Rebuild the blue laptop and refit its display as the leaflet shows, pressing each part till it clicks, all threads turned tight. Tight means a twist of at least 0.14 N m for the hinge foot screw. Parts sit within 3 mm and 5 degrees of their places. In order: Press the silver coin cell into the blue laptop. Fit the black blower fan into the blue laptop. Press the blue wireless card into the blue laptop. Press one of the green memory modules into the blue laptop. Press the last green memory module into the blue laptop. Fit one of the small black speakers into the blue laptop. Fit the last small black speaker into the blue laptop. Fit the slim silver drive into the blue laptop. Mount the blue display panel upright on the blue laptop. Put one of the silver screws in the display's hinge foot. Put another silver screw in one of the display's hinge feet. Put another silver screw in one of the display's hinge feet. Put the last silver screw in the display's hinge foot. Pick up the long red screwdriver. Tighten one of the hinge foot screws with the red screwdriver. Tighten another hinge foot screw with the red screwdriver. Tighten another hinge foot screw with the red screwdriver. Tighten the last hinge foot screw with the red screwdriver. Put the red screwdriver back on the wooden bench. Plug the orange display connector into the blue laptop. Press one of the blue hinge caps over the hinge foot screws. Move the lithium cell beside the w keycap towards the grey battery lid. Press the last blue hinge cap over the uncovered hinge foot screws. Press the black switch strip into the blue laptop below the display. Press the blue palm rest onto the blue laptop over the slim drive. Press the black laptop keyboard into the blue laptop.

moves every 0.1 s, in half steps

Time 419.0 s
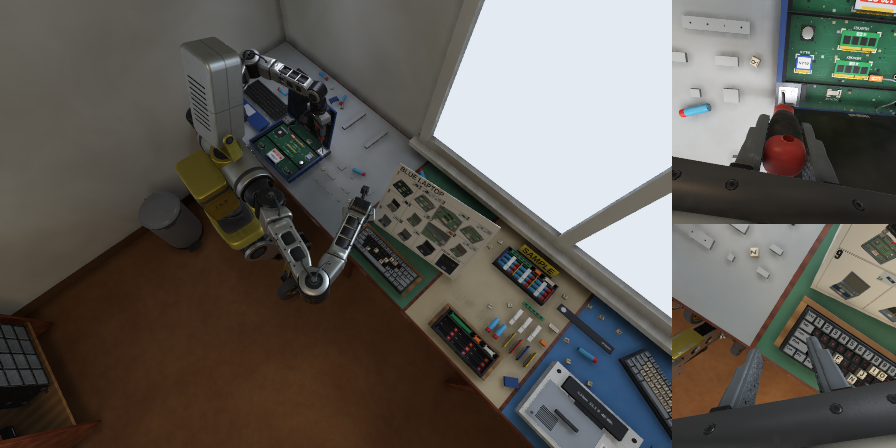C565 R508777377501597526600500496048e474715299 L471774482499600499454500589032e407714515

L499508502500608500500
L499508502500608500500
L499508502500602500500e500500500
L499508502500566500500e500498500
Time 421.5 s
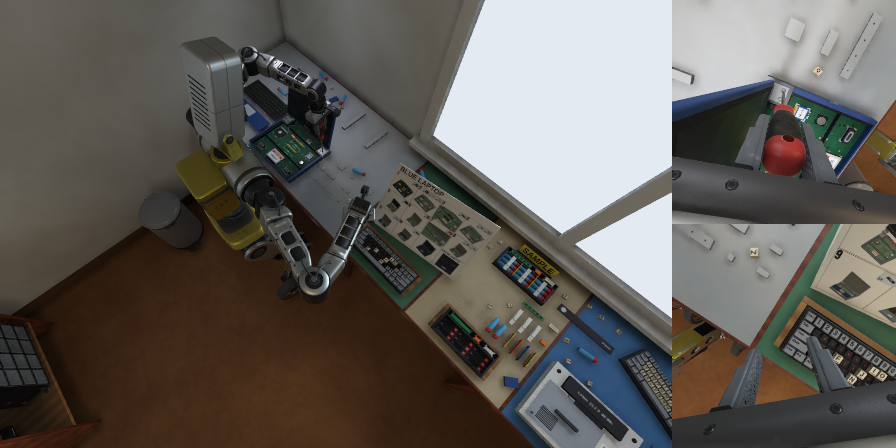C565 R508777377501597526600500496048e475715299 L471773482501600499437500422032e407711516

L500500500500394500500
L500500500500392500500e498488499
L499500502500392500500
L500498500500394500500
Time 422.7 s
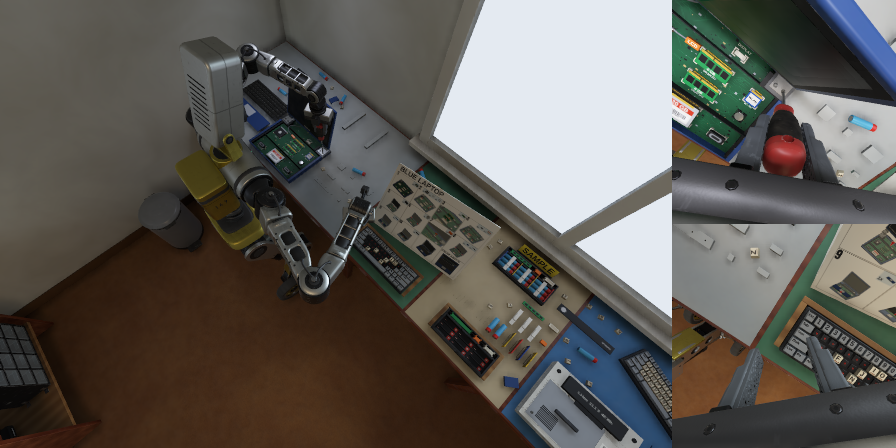C565 R508777377501597526600500496048e475715299 L471774482501600501591500459032e407708515

L500508500500604500500e498510503
L500508500500608500500e498510503
L500508500500608500500e498510503
L500508500500610500500e498510503
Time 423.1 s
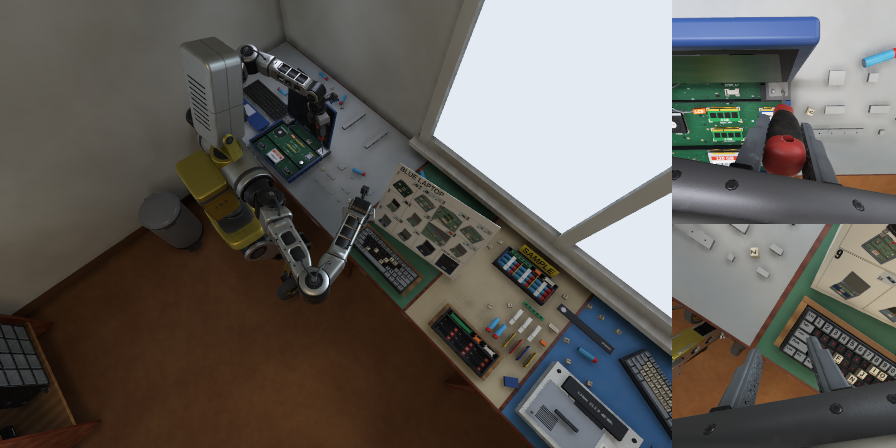C565 R508777377501597526600500496048e475715299 L471774482502600500538499408032e407709515

L500508500500610500500e503508500
L498508499500608500500
L498508499500608500500
L498508499500610500500
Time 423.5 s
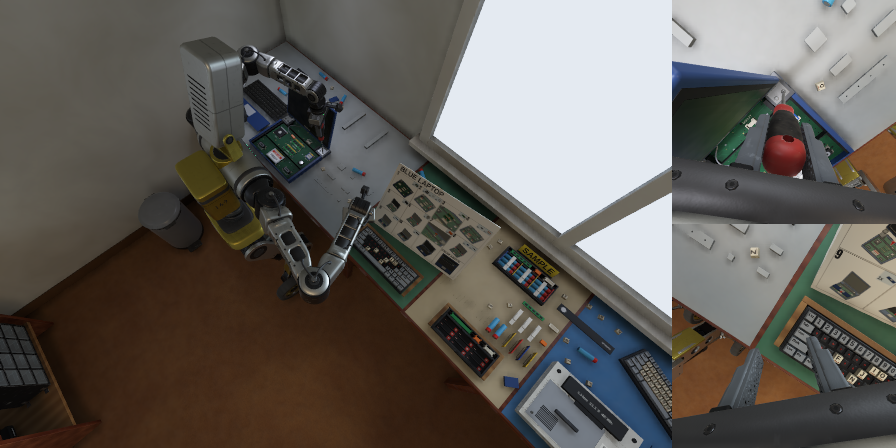C565 R508777377501597526600500496048e475715299 L471774482502600499471500404032e407711516

L498508499500610500500e503508500
L498508499500608500500e504504498
L497508500500608500500e504504498
L497508500500610500500
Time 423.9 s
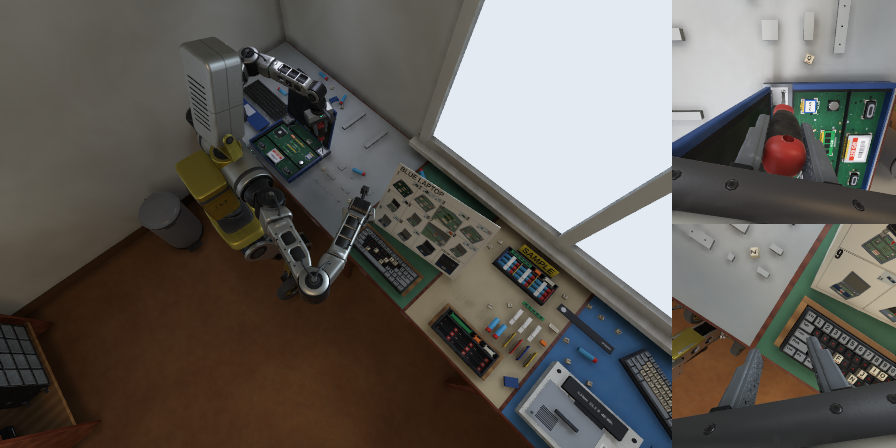C565 R508777377501597526600500496048e475715299 L471774482500600499407500462032e407712516

L499508502500610500500
L499508502500608500500
L499508502500608500500e504504498
L499508502500608500500
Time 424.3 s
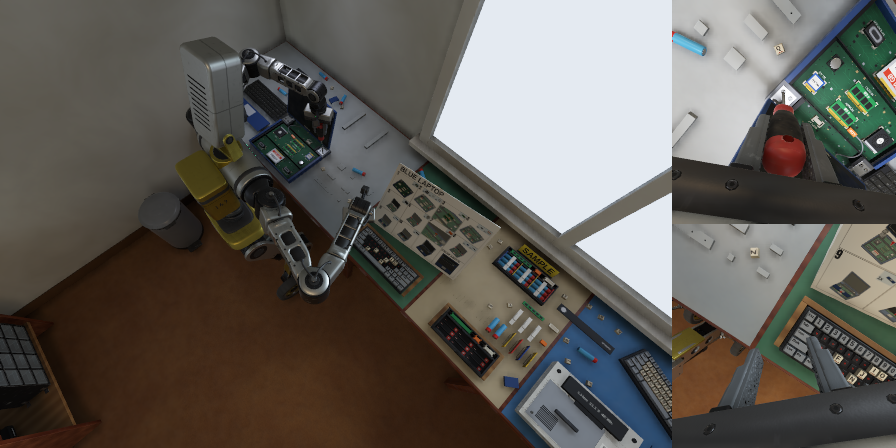C565 R508777377501597526600500496048e475715299 L471774482499600499408500539032e407713516

L499508502500610500500
L499508502500610500500
L499508502500608500500e500502500
L499508502500608500500
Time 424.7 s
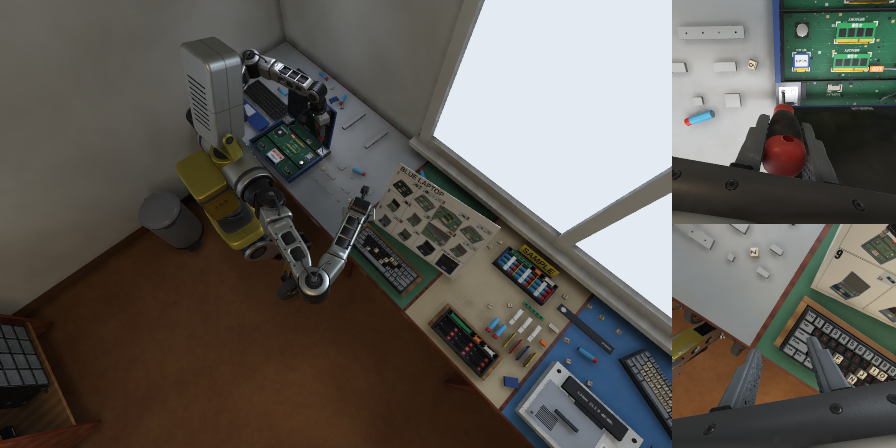C565 R508777377501597526600500496048e475715299 L471774482499600499462500593032e407714516

L499508502500610500500
L499508502500602500500
L499508502500566500500
hold
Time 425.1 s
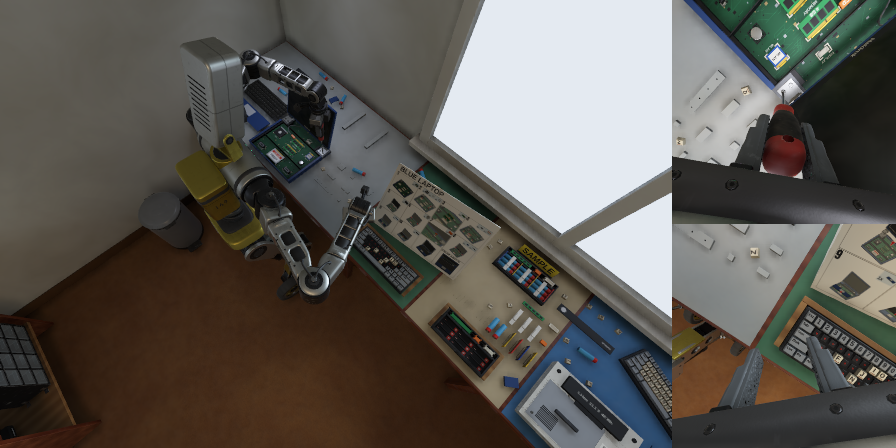C565 R508777377501597526600500496048e474715299 L470774482499600501527500596032e407715516

hold
hold
L500498500
L500490500500494500500
L500488500500458500500e501486498
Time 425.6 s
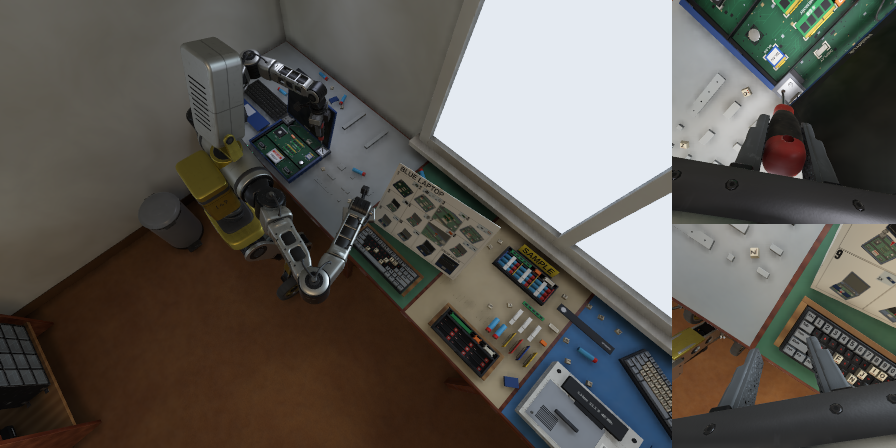C565 R508777377501597526600500496048e474715299 L470774482499600501528500596032e407715516

L500492500500418500500e501486498
L500498500500398500500e501492498
L501500498500394500500
L501500498500394500500
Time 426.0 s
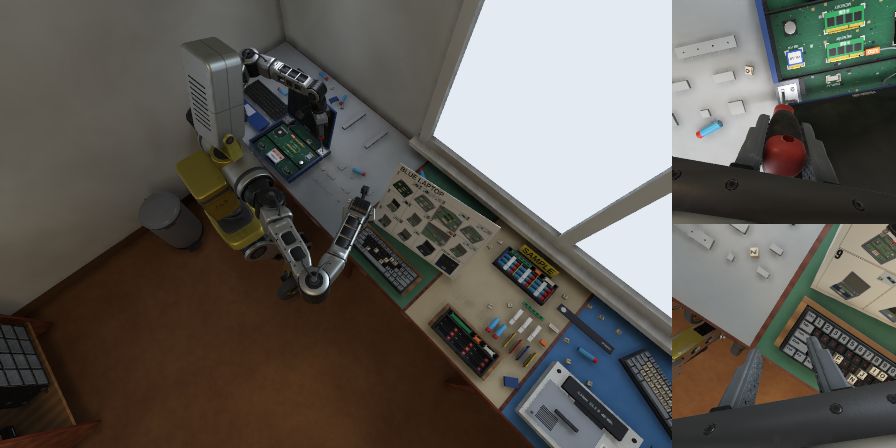C565 R508777377501597526600500496048e475715299 L470773482499600500470500595032e407713516

L501498498500394500500e500496500
L500500500500394500500
L500502500500400500500e501492498
L500510500500436500500
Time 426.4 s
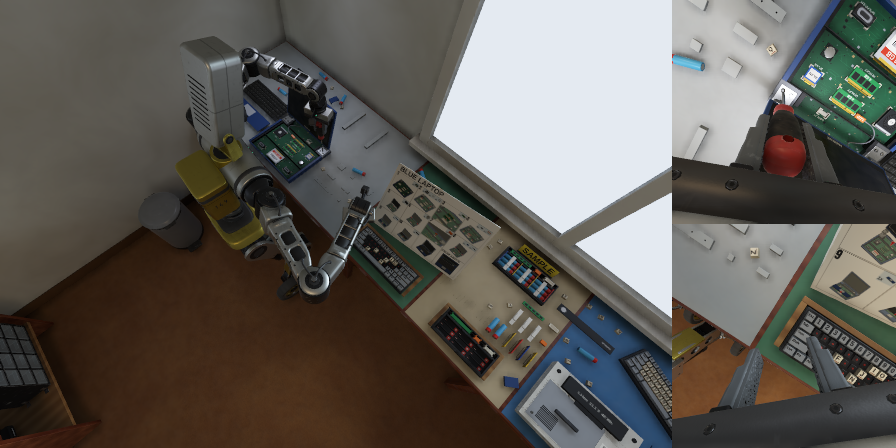C565 R508777377501597526600500496048e475715299 L471773482499600499408500539032e407712516

L501516498500482500500
L500514500500534500500
L499508502500572500500
L499508502500590500500
